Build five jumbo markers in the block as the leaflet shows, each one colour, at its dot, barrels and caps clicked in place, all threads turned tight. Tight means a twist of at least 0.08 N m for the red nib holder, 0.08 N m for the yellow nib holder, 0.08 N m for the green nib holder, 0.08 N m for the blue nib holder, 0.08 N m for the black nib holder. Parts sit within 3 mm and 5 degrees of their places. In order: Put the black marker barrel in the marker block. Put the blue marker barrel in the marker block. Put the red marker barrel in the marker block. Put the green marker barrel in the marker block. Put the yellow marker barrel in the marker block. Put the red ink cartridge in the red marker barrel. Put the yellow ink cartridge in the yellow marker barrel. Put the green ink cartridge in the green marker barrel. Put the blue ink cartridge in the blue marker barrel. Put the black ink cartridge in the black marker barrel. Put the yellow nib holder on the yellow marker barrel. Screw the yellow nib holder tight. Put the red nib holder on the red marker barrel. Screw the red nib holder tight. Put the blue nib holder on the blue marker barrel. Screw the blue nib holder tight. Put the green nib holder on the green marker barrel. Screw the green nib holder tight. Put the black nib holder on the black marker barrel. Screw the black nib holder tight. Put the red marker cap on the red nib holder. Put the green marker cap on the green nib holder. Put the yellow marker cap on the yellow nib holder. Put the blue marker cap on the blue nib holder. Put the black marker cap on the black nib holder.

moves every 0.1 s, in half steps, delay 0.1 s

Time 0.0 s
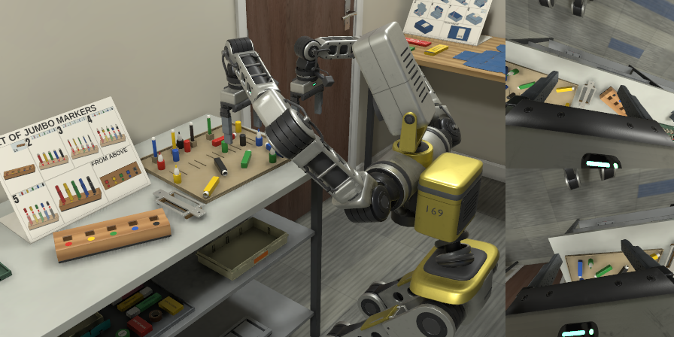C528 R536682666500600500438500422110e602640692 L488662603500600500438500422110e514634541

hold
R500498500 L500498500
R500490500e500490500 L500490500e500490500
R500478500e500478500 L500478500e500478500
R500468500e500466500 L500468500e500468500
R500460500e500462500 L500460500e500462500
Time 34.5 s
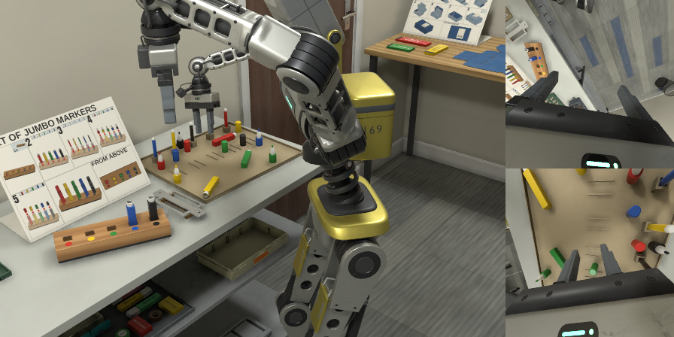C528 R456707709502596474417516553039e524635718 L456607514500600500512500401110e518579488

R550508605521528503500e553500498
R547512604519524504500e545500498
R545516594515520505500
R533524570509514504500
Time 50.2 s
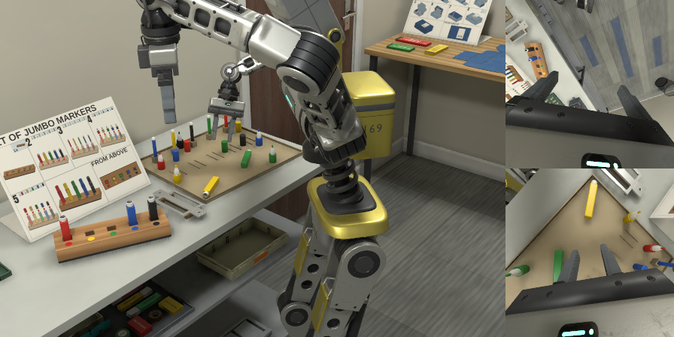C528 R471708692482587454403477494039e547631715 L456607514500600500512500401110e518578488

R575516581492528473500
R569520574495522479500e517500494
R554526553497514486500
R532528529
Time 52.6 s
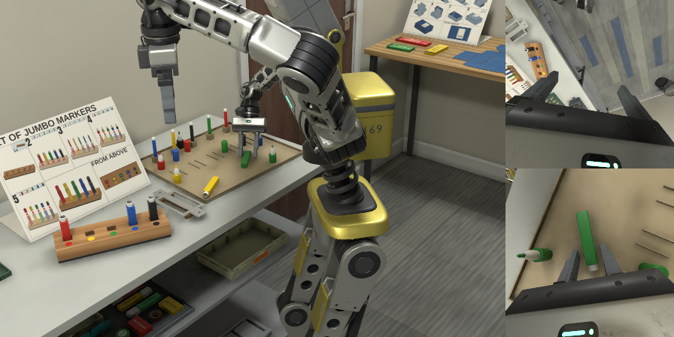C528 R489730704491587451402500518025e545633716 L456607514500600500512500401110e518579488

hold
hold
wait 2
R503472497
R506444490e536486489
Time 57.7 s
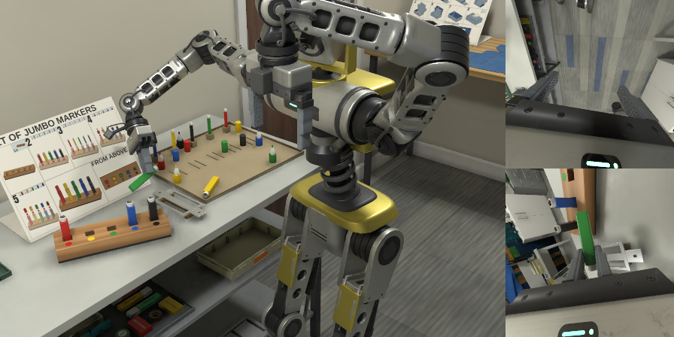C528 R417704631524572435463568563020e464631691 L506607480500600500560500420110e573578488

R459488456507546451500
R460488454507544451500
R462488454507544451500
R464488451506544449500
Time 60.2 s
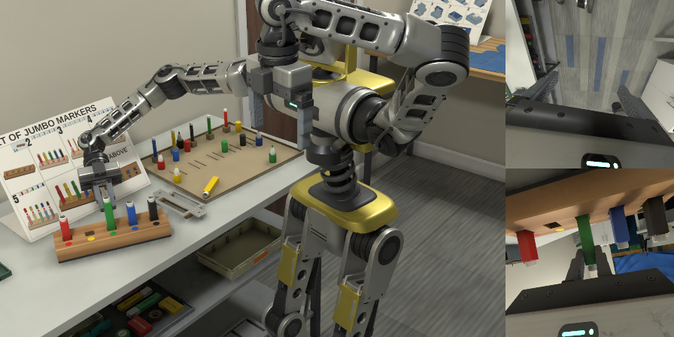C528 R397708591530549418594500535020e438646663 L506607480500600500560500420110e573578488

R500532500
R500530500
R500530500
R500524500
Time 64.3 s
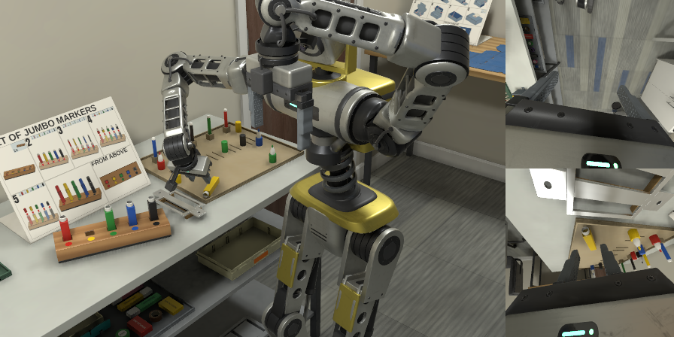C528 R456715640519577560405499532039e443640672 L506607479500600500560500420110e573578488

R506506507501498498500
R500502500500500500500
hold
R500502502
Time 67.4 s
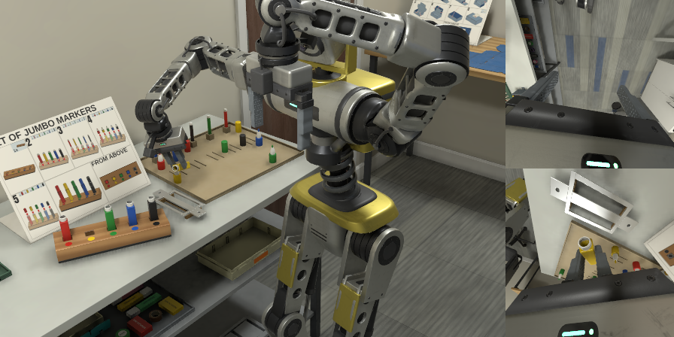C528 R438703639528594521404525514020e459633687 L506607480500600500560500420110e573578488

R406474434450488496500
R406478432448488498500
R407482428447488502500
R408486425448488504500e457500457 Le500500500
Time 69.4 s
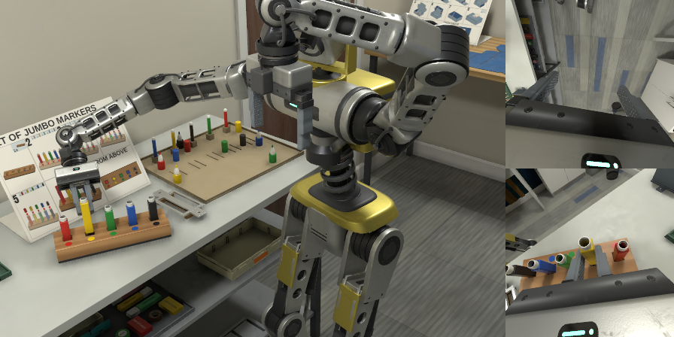C528 R383707587526564428406500466020e433648651 L506607480500600500560500420110e573578488

R500526500
R502528500
R500530500
R502536500
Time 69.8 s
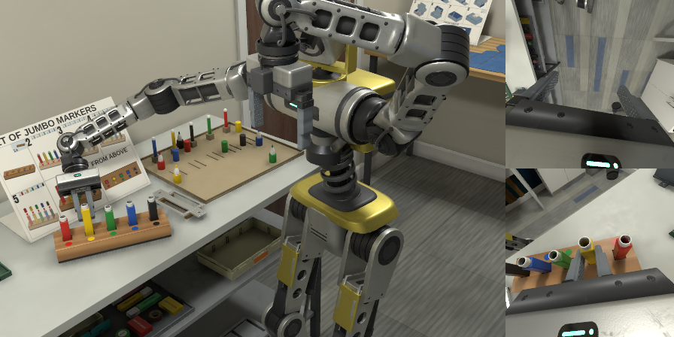C528 R383711587526563427406500466020e433651648 L506607480500600500560500420110e573578488

R502532500
R502534500
R502524500
R502516500
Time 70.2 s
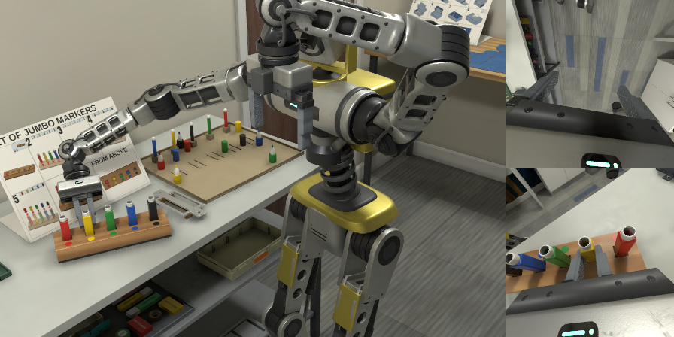C528 R383716587526563427406500466020e433654645 L506607480500600500560500420110e573578488

hold
hold
R502510500
R502504500504500499516
R502502500
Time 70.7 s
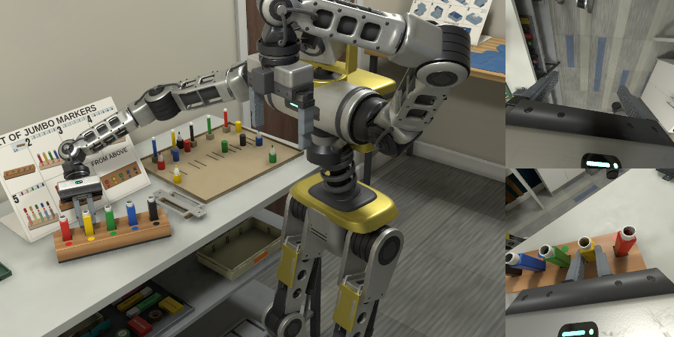C528 R383716587526563427406500466020e433654645 L506607480500600500560500420110e573578488

hold
hold
R499496504
R495484524
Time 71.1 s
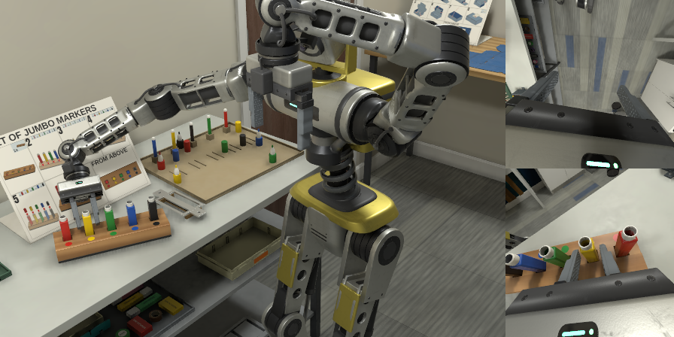C528 R384716586526564428406501466036e433654646 L506607480500600500560500420110e573578488

R495468547
R509466574505504497500e513466565
R530472592510508491494e525456587
R543478603518512488500
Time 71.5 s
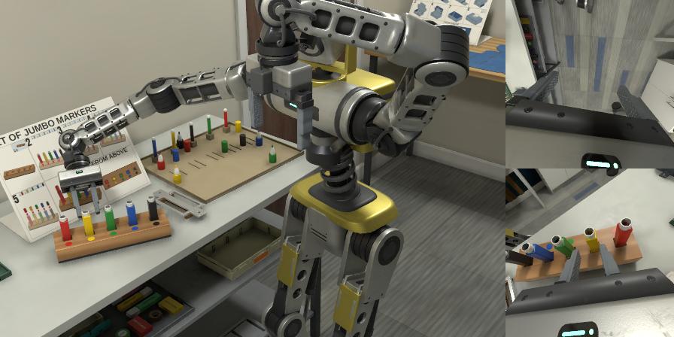C528 R384711596526565429406502467036e434650653 L506607479500600500560500420110e573578488

R547480604521516485500
R549482603523518482500
R549486603524518482500
R549488603525518484500
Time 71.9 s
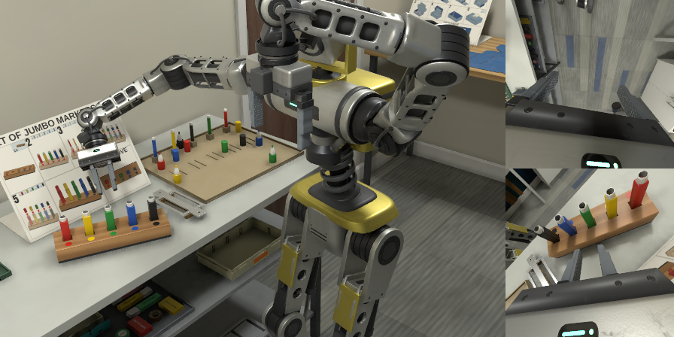C528 R393707618525572436403516479030e444641673 L506607480500600500560500420110e573578488

R551486601523520484500
R553486600523520486500
R553488602523520486500
R551488603523522486500
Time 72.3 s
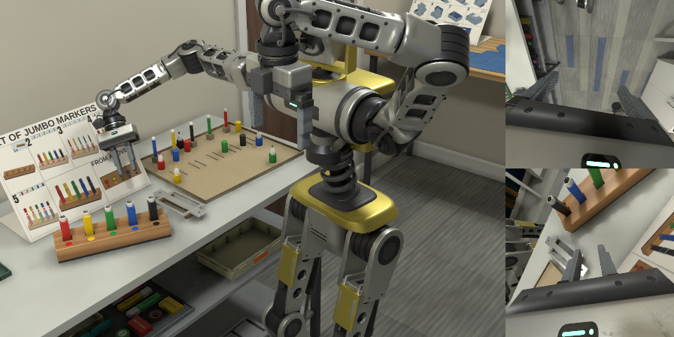C528 R404704640525580446404529498030e456634686 L506607480500600500560500420110e573578488

R551488603524522488500e563478539
R553488600524522490500e564482534
R555488600524524488500
R553488602524524490500
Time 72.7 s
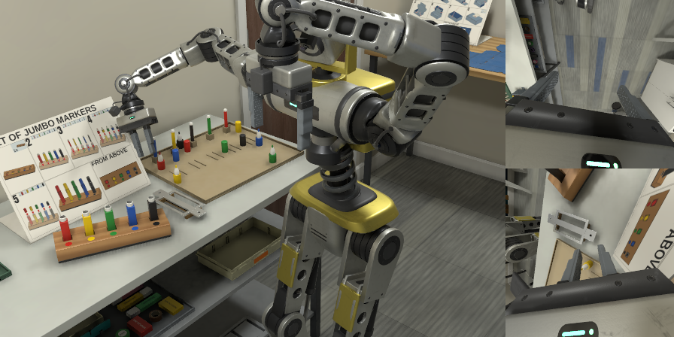C528 R416701662524587456408535519030e470629694 L506607480500600500560500420110e573578488

R553490602524524490500
R553490602523524492500
R553490602523524492500
R553490602523526494500
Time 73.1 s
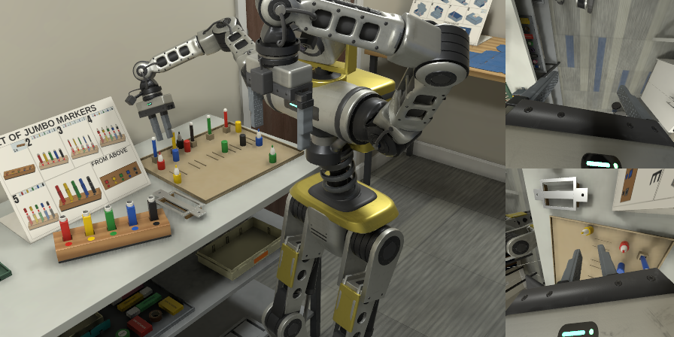C528 R427699684523592467417536542030e482622698 L506607480500600500560500420110e573578488

R553490602523526494500e547480505
R553490602524526496500
R553492602524526496500
R553492602524526498500
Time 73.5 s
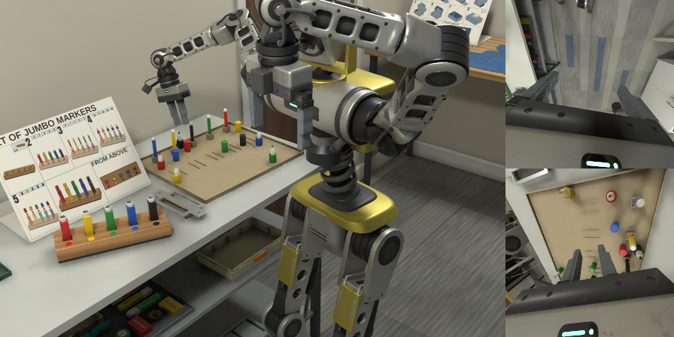C528 R439697706521596479428529563030e491617699 L506607480500600500560500420110e573578488

R553492602522526499500
R555492602522526499500
R555494602523526501500e523500503
R553496602523526503500
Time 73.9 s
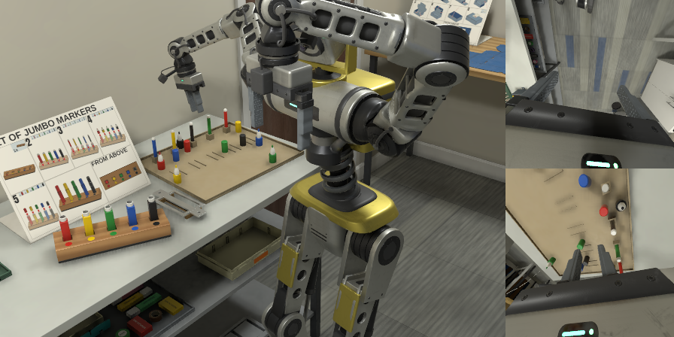C528 R450695728519598491442518580030e497613699 L506607480500600500560500420110e573578488

R553498602521526503500
R554502598517522502500
R550506591513516503500
R539516567509510502500
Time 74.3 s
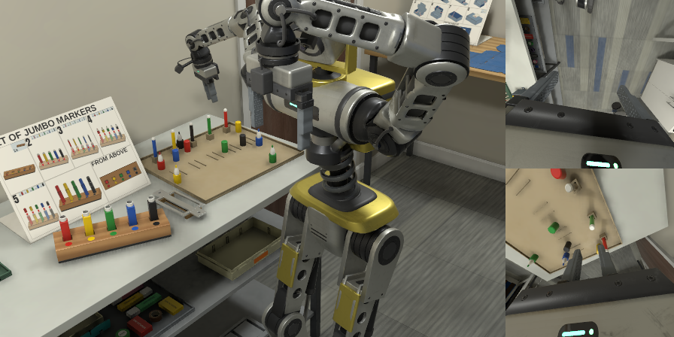C528 R462695749517599502458505591030e500616699 L506607480500600500560500420110e573578488

R524522541506504501500
R510516518
R503504505502500500500
R500500500
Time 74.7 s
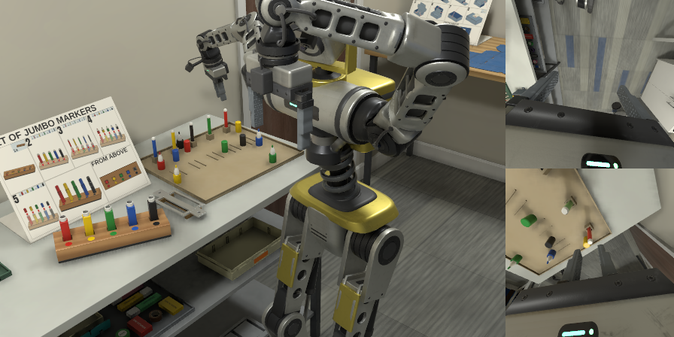C528 R468698760516598506463500593030e499621700 L506607480500600500560500420110e573578488

hold
R500504500
R502524501
R504544501
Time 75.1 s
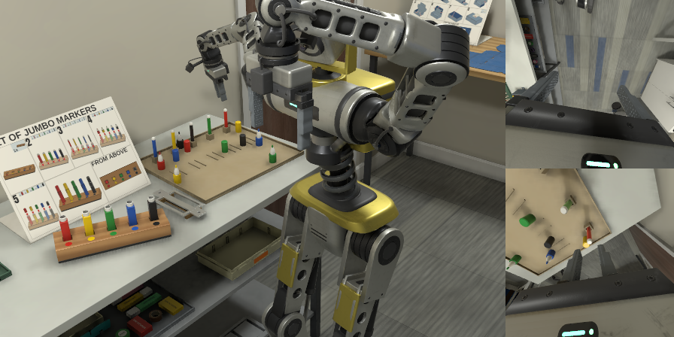C528 R468699760516598507463500593030e499621700 L506607480500600500560500420110e573578488

R507552502
R507548502
R506536501
R504524501
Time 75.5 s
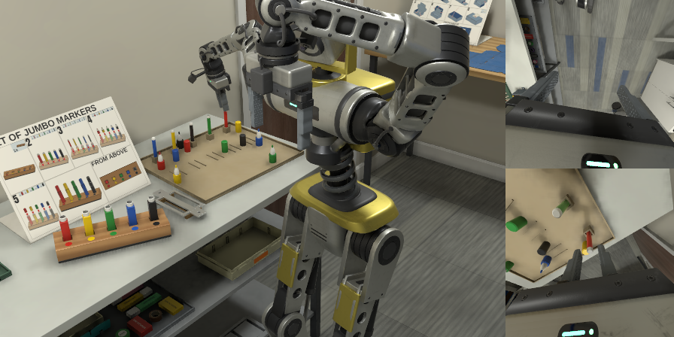C528 R470709760516598506463500593030e498627701 L506607480500600500560500420110e573578488

R502512501
hold
R500500500
R500500500500500500470
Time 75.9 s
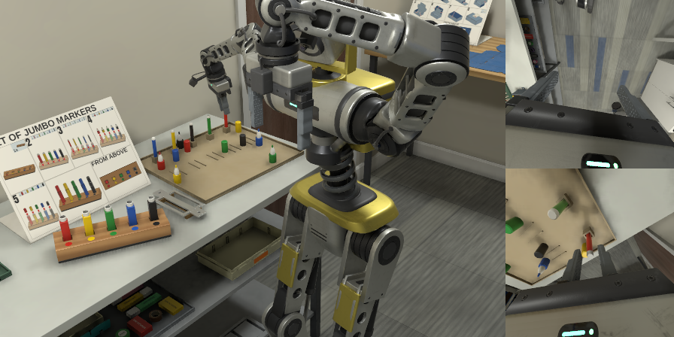C528 R470712760516598506463500593030e498629701 L506607480500600500560500420110e573578488

hold
hold
hold
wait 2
R500472500
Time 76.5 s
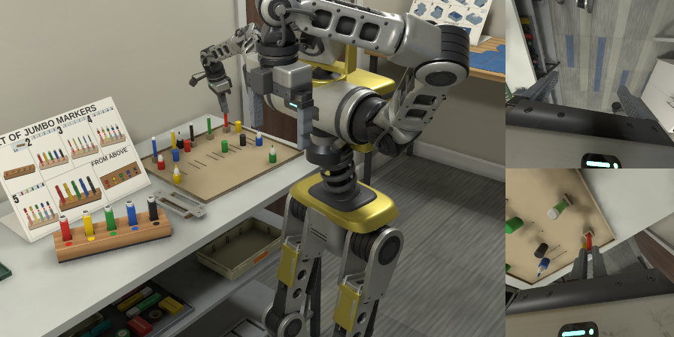C528 R470712760516598506463500593010e498629701 L506607480500600500560500420110e573578488

R499442496
R491422478498494500500e525440492
R475418455496486501500e530434489
R461430431494474501500
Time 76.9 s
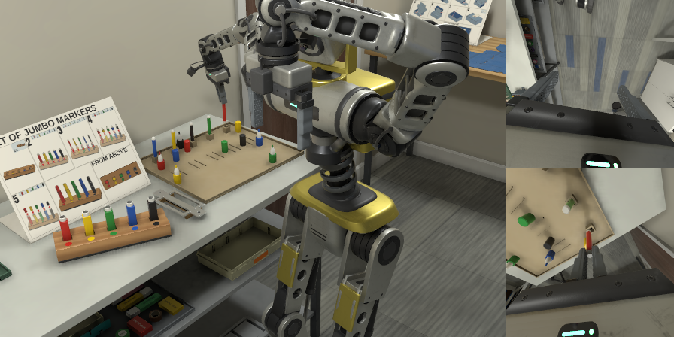C528 R469699757516599507460500592010e501622701 L506607480500600500560500420110e573578488

R451450415492464502500
R447464406492456502500
R446472402491454504500
R445476400491452504500
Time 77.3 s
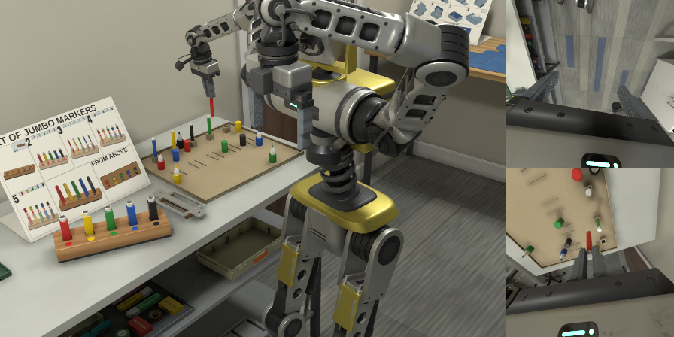C528 R458688739513599506436503577010e506609697 L506607480500600500560500420110e573578488

R443480400493452504500e504484493
R443482400493450504500e497492497
R443484400493450504500e489496498
R443486400493452504500e482498500
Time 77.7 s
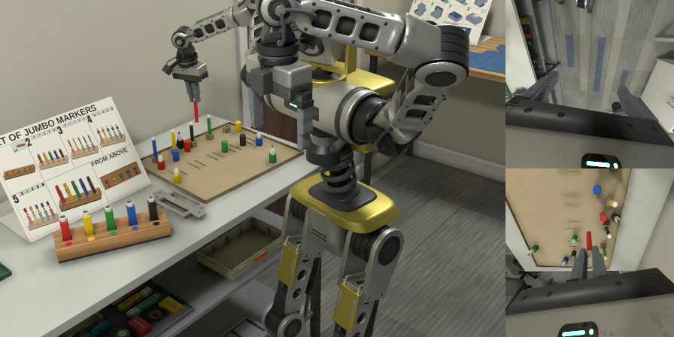C528 R446684718508600505413504549010e507604695 L506607480500600500560500420110e573578488

R443488400495452503500e474502502
R443488400495452503500e467502502
R443490400495452503500e462508503
R443490398497452503500e456514504
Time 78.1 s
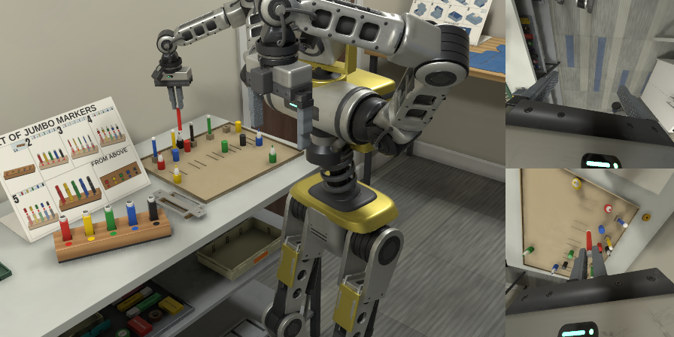C528 R434681697504600504401504516010e502604695 L506607480500600500560500420110e573578488

R443490400497452505500
R443492400497450505500
R445494400497450505500
R445494398499452504500
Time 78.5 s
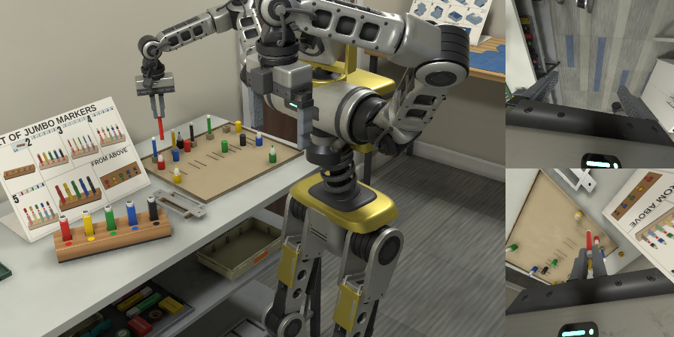C528 R422679675500600503402501479010e491607696 L506607480500600500560500420110e573578488

R443494400499452506500
R443494400499452506500
R443494400499452504500
R443496400501452504500
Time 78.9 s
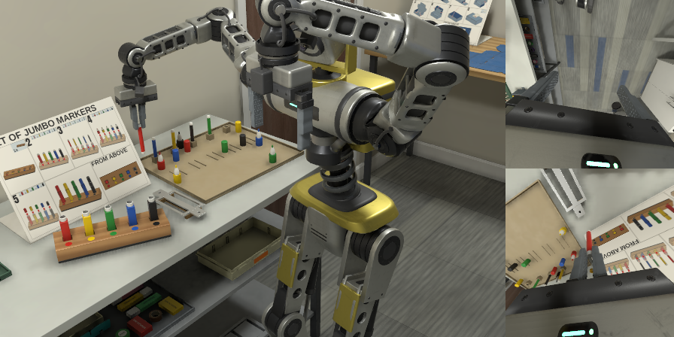C528 R410678653496600502416497446010e474614694 L506607480500600500560500420110e573578488

R443496400501452506500
R443496400502452508500
R443498400502452508500
R443500400503452505500e418580415
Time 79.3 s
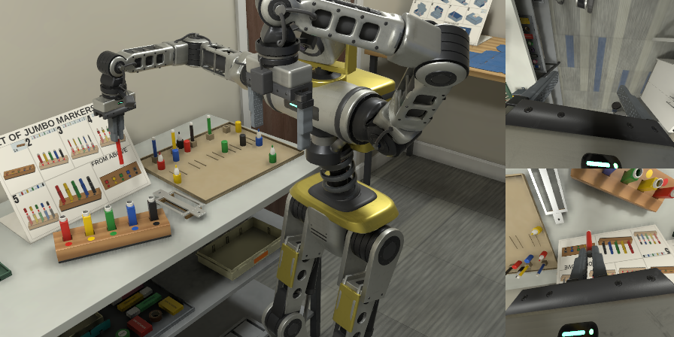C528 R398677632491600500441495419010e455631685 L506607480500600500560500420110e573578488

R443500398503452505500
R443498398504452507500
R443502400506452507500
R443504400506452509500
